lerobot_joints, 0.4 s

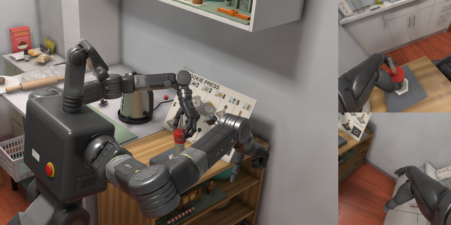R joints 52 119 -27 115 110 -61 11, 370 -468 330, 0 0 -100, 100 0 0, 96, tips 15 -12 123, 23 106 124, 6 106 125, -10 40 66, -21 39 60. L joints 93 12 -78 48 121 -89 -46, 548 13 175, -41 0 -91, 0 100 0, 48, tips 16 -15 125, 24 -77 126, 6 -80 125, -10 -43 56, -22 -42 51. Torso joints 186. Base. Camera -555 -1137 1114, 59 66 -47, 76 -65 4
{"right_j1.pos": 51.8, "right_j2.pos": 118.7, "right_j3.pos": -27.4, "right_j4.pos": 115.0, "right_j5.pos": 110.2, "right_j6.pos": -60.9, "right_j7.pos": 11.2, "right_grip.pos": 100, "right_thumb_x.pos": 15.1, "right_thumb_y.pos": -12.3, "right_thumb_z.pos": 123.0, "right_index_x.pos": 23.3, "right_index_y.pos": 105.5, "right_index_z.pos": 124.3, "right_middle_x.pos": 6.1, "right_middle_y.pos": 106.3, "right_middle_z.pos": 125.3, "right_ring_x.pos": -9.7, "right_ring_y.pos": 39.9, "right_ring_z.pos": 66.3, "right_little_x.pos": -21.5, "right_little_y.pos": 39.0, "right_little_z.pos": 59.9, "left_j1.pos": 93.4, "left_j2.pos": 12.3, "left_j3.pos": -77.8, "left_j4.pos": 47.6, "left_j5.pos": 121.3, "left_j6.pos": -88.9, "left_j7.pos": -46.2, "left_grip.pos": 50, "left_thumb_x.pos": 16.1, "left_thumb_y.pos": -15.4, "left_thumb_z.pos": 124.6, "left_index_x.pos": 23.9, "left_index_y.pos": -77.0, "left_index_z.pos": 126.0, "left_middle_x.pos": 6.4, "left_middle_y.pos": -79.5, "left_middle_z.pos": 124.8, "left_ring_x.pos": -9.9, "left_ring_y.pos": -43.1, "left_ring_z.pos": 56.1, "left_little_x.pos": -21.8, "left_little_y.pos": -41.6, "left_little_z.pos": 50.7, "t1.pos": 185.9, "forward.pos": 0.0, "left.pos": 0.0, "turn_left.pos": 0.0}

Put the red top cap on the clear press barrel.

{"right_j1.pos": 51.8, "right_j2.pos": 118.7, "right_j3.pos": -27.5, "right_j4.pos": 115.0, "right_j5.pos": 110.2, "right_j6.pos": -60.9, "right_j7.pos": 11.1, "right_grip.pos": 100, "right_thumb_x.pos": 14.9, "right_thumb_y.pos": -12.0, "right_thumb_z.pos": 123.1, "right_index_x.pos": 22.6, "right_index_y.pos": 105.6, "right_index_z.pos": 124.3, "right_middle_x.pos": 5.4, "right_middle_y.pos": 106.3, "right_middle_z.pos": 125.3, "right_ring_x.pos": -9.8, "right_ring_y.pos": 39.9, "right_ring_z.pos": 66.1, "right_little_x.pos": -21.3, "right_little_y.pos": 39.0, "right_little_z.pos": 59.9, "left_j1.pos": 93.4, "left_j2.pos": 12.2, "left_j3.pos": -77.9, "left_j4.pos": 47.6, "left_j5.pos": 121.3, "left_j6.pos": -88.9, "left_j7.pos": -46.2, "left_grip.pos": 52, "left_thumb_x.pos": 15.5, "left_thumb_y.pos": -13.9, "left_thumb_z.pos": 124.6, "left_index_x.pos": 24.1, "left_index_y.pos": -77.9, "left_index_z.pos": 126.0, "left_middle_x.pos": 6.4, "left_middle_y.pos": -80.6, "left_middle_z.pos": 124.8, "left_ring_x.pos": -10.0, "left_ring_y.pos": -43.3, "left_ring_z.pos": 56.0, "left_little_x.pos": -21.0, "left_little_y.pos": -40.8, "left_little_z.pos": 51.4, "t1.pos": 185.9, "forward.pos": -0.1, "left.pos": 0.1, "turn_left.pos": 0.0}
